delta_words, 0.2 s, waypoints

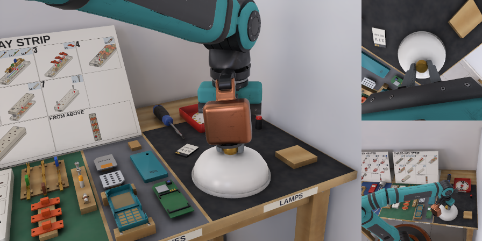R 75 302 570, 0 100 0, 98 1 -21, 29. Camera 369, -3 39 92, 100 7 0

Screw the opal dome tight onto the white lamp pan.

R near 1 cw 11 close 18
